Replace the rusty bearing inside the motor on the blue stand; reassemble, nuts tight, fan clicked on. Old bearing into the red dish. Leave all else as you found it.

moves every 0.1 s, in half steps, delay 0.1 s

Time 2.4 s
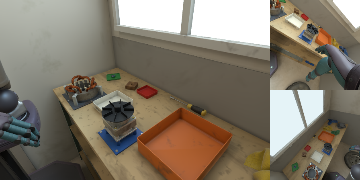C531 R420574312500600500582500557096t515488623i521606624m504606625r487607622l472604602e375507376

hold
R500496500
R500488500e500490500
R498476500e500476500
R498462502e500460500
R498450502e500448500
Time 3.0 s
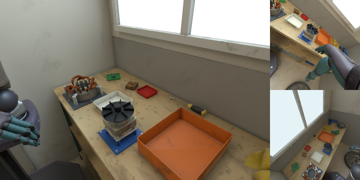C531 R420572312500600500582500557096t515488623i521606624m504606625r487607622l472604602e375506376

R498436502e498442500
R500428500e498440500
R500428500e498440500
R500434500e498440500
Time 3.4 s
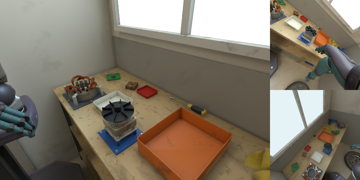C531 R420564312500600500582500557096t515488623i521606624m504606625r487607622l472604602e374498376

R498438502e500440500
R498438502e500440500
R498440502e500440500
R498440500e500440500
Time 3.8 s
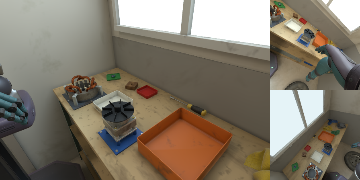C531 R420554312500600500582500557096t515488623i521606624m504606625r487607622l472604602e374488376

R500442500e500440500
R500442500e500440500
R500440500e500440500
R498440502e500440500
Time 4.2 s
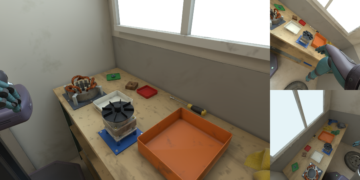C531 R420546312500600500582500557096t515488623i521606624m504606625r487607622l472604602e374479376

R498440500e500440500
R498440502e500440500
R498440500e500440500
R498440502e500440500
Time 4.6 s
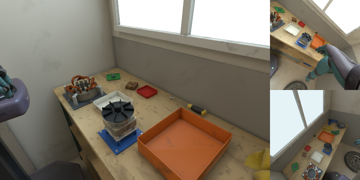C531 R420536312500600500582500557096t515488623i521606624m504606625r487607622l472604602e374470376

R498440500e500440500
R500440502e500440500
R500444500e502440500
R500454500e504442499
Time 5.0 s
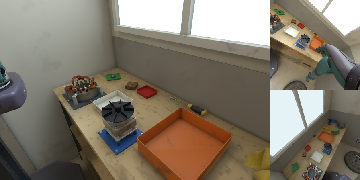C531 R419527312500600500582500557096t515488623i521606624m504606625r487607622l472604602e374461376

R498468500e504456499
hold
hold
hold
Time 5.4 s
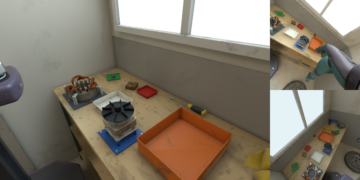C531 R420522312500600500582500557096t515488623i521606624m504606625r487607622l472604602e375454376

hold
hold
B499495501
B498482505
B496466510
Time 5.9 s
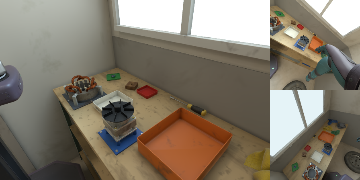C531 R419521312500600500582500557096t515488623i521606624m504606625r487607622l472604602e375454375

R505502493 B494452513
B492444515
B492441516
B493444516
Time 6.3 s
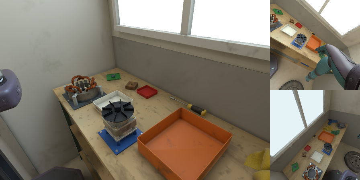C531 R430521299500600500580500560096t515488623i521606624m504606625r487607622l472604602e383454361

B494452513
B496465510
B498482505
hold
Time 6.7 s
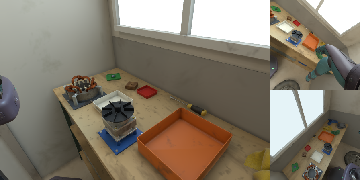C531 R443521284500600500578500563096t515488623i521606624m504606625r487607622l472604602e393454345

hold
hold
hold
hold
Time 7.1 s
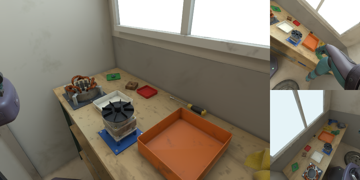C531 R443521285500600500578500563096t515488623i521606624m504606625r487607622l472604602e393454345

hold
hold
hold
E503502
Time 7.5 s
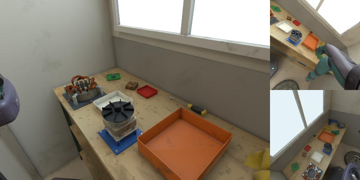C531 R443521284500600500578500563096t515488623i521606624m504606625r487607622l472604602e394454344

E521513
E551531
E582550
E601561
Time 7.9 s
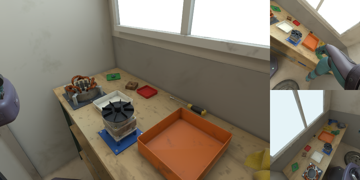C531 R443521284500600500578500563096t515488623i521606624m504606625r487607622l472604602e394454344

E598559
E573545
hold
hold
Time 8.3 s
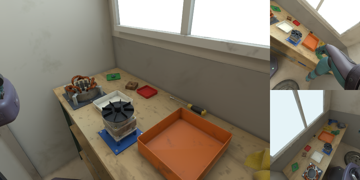C531 R443521284500600500578500563096t515488623i521606624m504606625r487607622l472604602e394454344

hold
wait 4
Rm500498500
Ri498500500m500481499r500489501l500498501
Ri496500500m500456485r500458494l502476507
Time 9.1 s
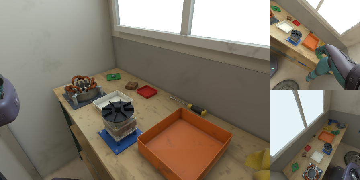C531 R443521284500600500578500563096t515488623i521606624m504606625r487607622l472604602e394454344

Ri495500500m502444462r502436467l506446496
Rm502458456r503448447l507439468
Ri498500500m502482468r502476456l504462454
Rl502488463
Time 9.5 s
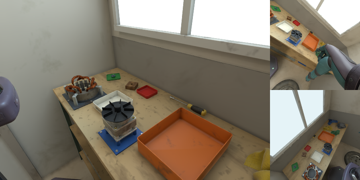C531 R443521284500600500578500563073t515488623i516605624m505548592r489543592l477551598e394454344

Rm500499494l500500483
Rt500501500i500499500m500500496r500501495
R500484504t500512501i500489501
R503462508500498500500t500514501i500488501m500500498
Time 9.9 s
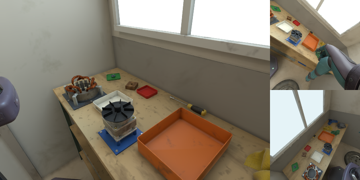C531 R443521284500600500578500563071t515488623i516605624m506544576r490540569l478539561e394454344

R511470534500494500500t500515501i500485501
R523504570500486500500t500513500i500486500
R535546602500480500500t500513500i500487500
R543574623500476500500t500513500i500488500
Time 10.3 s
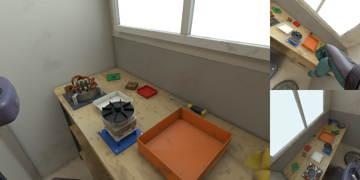C531 R445518287500600500576500565045t515505624i516587625m506544574r490540566l478539560e392453346

R546586631500476500500t500508500i500493500l501501499
R547592634500474500500t502525496i502477496m500500497r500500497l501501498
R546592635500474500500t500502500i500498500m501500500r501500500l501500500
R546594635500474500500t500506499i500493499r500499500
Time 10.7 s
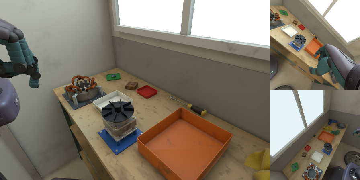C531 R452529306500600500568500574022t516521624i516572625m506544574r490540566l479539559e387451351

R547594634500476500500t499491502i498510502m500500502r500500501l500500501
R547594634501476498500t499495501
R547594634501476498500
R547594634501474498500i500502500
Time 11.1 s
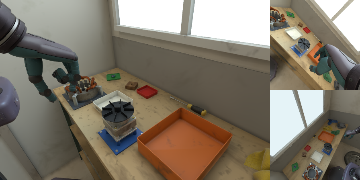C531 R459544326499600500557500582022t515521625i515573625m506543574r490540566l479539560e389452353

R547594634500474500500
R545594633500474500500e568524529
R545592633500474500500e573530533
R545592633501474498500e576536537
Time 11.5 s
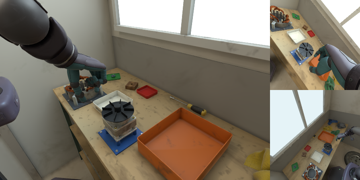C531 R466558346499600500546500589025t515519625i515575626m506543574r490540566l479539560e397454356

R546592631501474498500
R545590628501476498500
R536584609501480498500
R526572582501484498500
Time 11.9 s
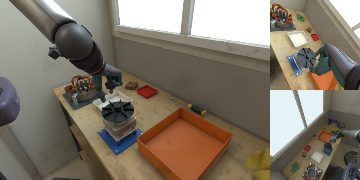C531 R474572366499600500533500594025t515519625i515575626m506543574r490540566l479539560e409460362

R514554551
hold
R502514510
hold
